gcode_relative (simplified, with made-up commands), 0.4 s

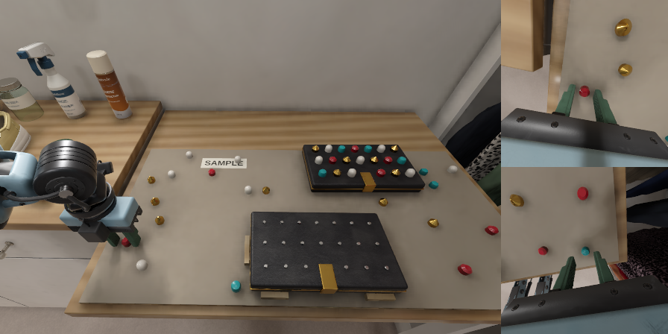R 333 -514 67, 0 2 -100, -1 -100 -2, 34. L 408 264 26, -1 0 -100, -2 -100 0, 34. Base. Head 0 46. Camera 184 0 477, 70 0 -72, 0 -100 0

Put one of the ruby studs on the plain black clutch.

T2 G91 G1 X-0.2 Y0.1 Z-2.1
